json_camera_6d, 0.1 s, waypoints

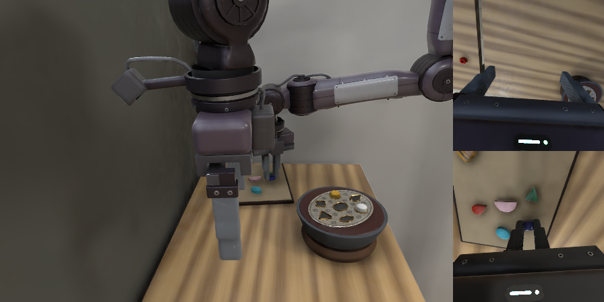R 122 62 835, 7 90 42, 96 -17 20, 16. L 8 64 340, 8 90 42, 8 -43 90, 110. Base. Camera 461, -7 -90 -42
{"right": {"position": [0.122, 0.062, 0.835], "rotation": [-0.255, -0.395, 0.883, 0.965, -0.168, 0.203], "gripper": 0.016}, "left": {"position": [0.008, 0.064, 0.340], "rotation": [-0.994, 0.035, 0.103, 0.078, -0.428, 0.900], "gripper": 0.110}, "base": [0.000, 0.000, 0.000]}

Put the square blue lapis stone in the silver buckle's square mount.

{"right": {"position": [0.140, 0.032, 0.758], "rotation": [-0.119, -0.417, 0.901, 0.990, -0.116, 0.077], "gripper": 0.000}, "left": {"position": [0.009, 0.064, 0.340], "rotation": [-0.994, 0.034, 0.102, 0.078, -0.428, 0.900], "gripper": 0.110}, "base": [0.000, 0.000, 0.000]}
